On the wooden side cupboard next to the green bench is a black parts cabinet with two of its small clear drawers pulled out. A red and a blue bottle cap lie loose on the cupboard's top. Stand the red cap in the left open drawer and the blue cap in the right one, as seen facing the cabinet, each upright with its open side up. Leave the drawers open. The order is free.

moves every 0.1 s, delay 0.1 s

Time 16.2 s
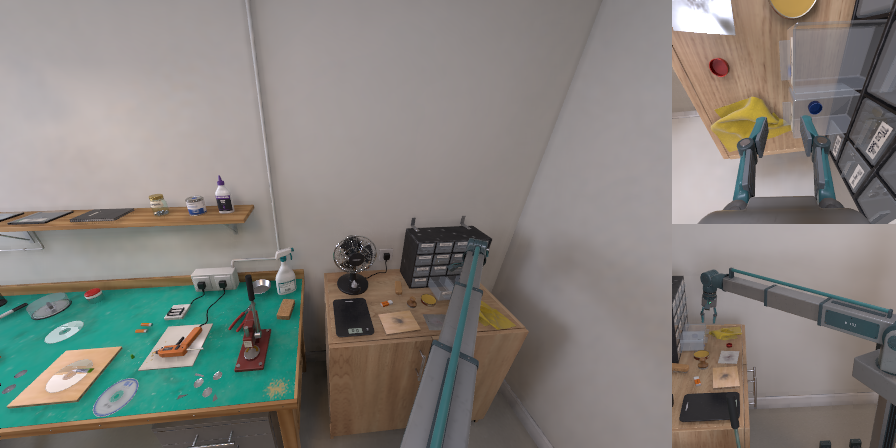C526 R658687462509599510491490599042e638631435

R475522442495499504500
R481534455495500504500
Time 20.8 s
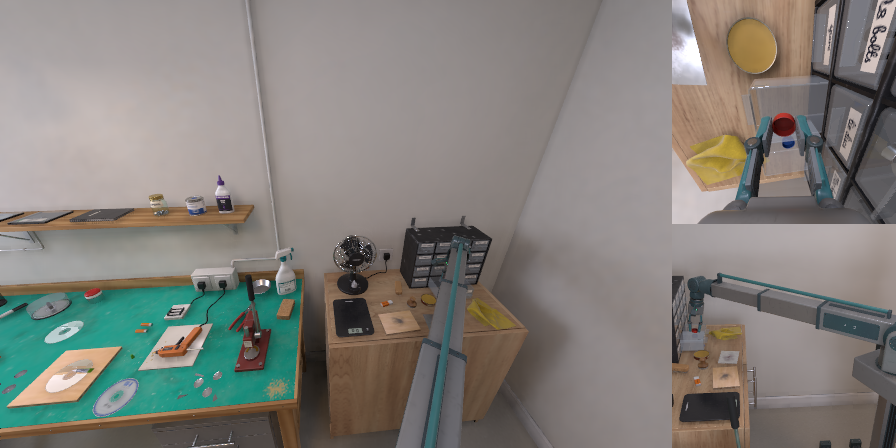C526 R642692479499599513491487599029e630635449

R500500501
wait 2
R500511501
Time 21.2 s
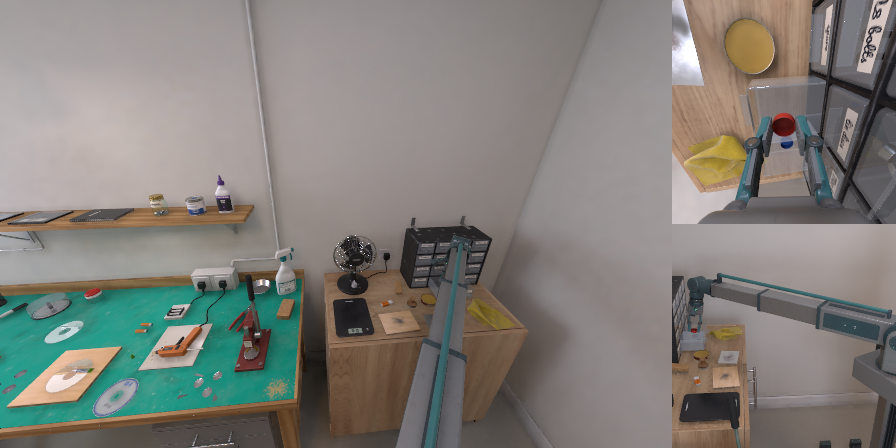C526 R642692479498599514491486599029e630635450

R500521502
R499531504
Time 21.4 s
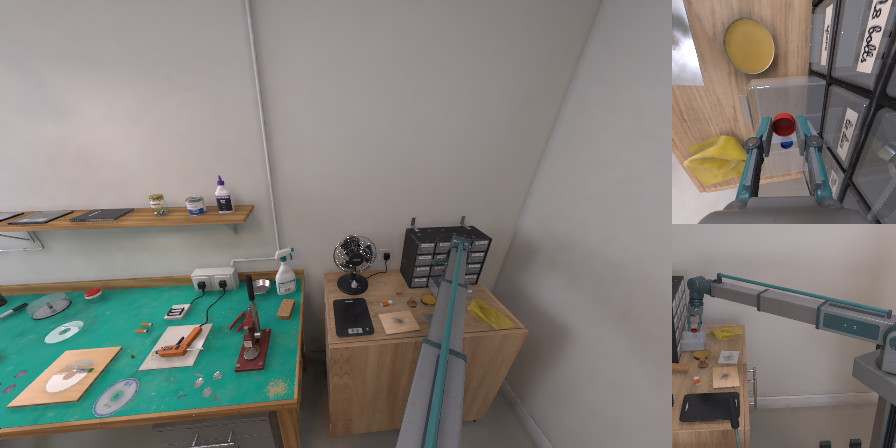C526 R642692479498599514491486599029e630636450

R499533506
R499532507
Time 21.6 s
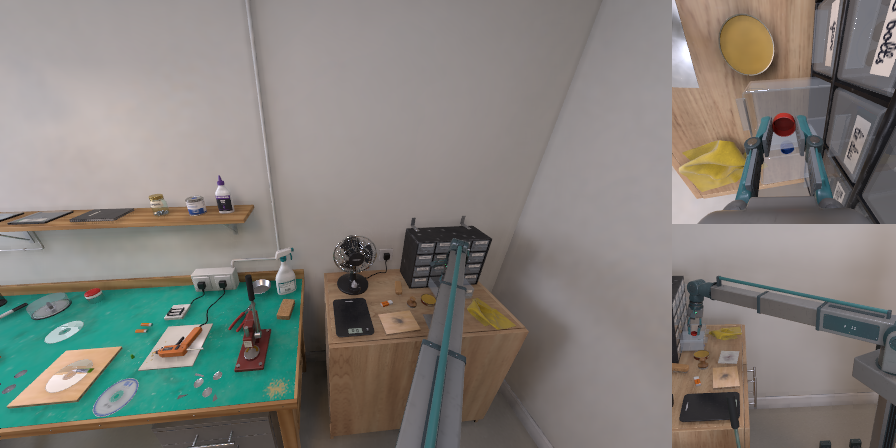C526 R642697480498599514491486599029e630640451

R500528506
R500525504
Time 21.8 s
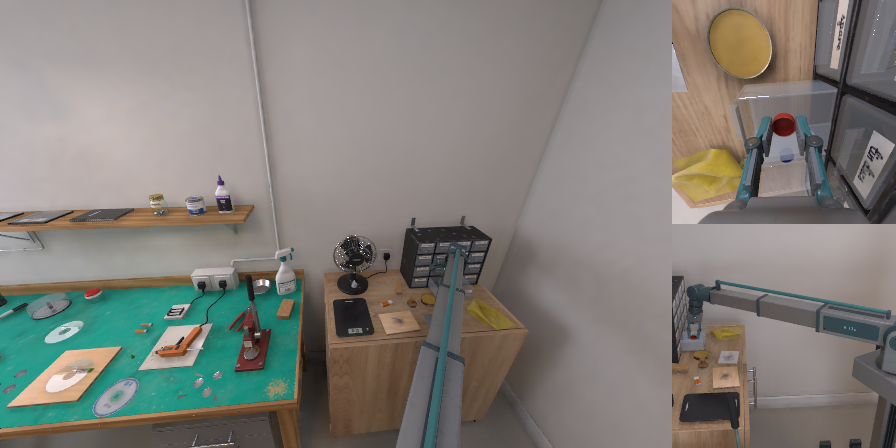C526 R641702481498599514491486599029e630645452

R500519503
R499514501
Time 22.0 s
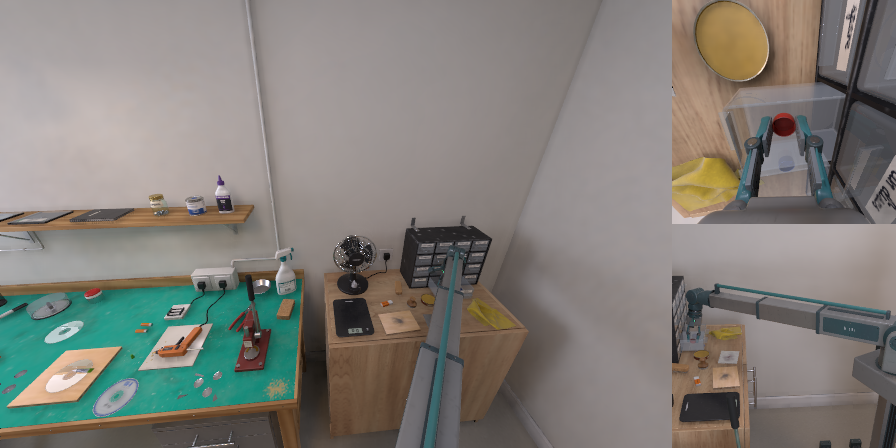C526 R641707482498599514491486599029e630649452

R499510501
R500506500
